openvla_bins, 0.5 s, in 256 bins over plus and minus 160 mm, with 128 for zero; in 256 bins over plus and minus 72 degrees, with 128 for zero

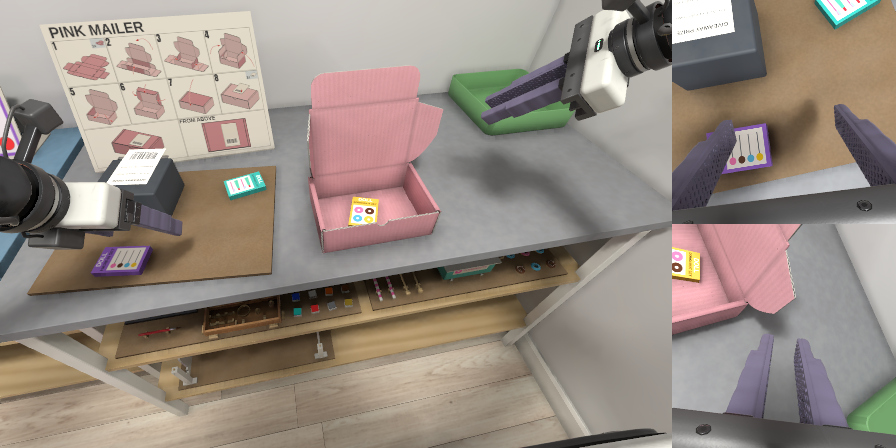R 264 -194 505, -47 7 88, 35 -90 25, 22. L -310 6 478, -1 17 99, 100 -1 1, 98. Base. Head -9 49. Camera 1257, 0 -66 -75

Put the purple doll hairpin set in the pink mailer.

128 128 128 128 128 128 43 82 148 132 131 127 126 196 128 128 128 128 128
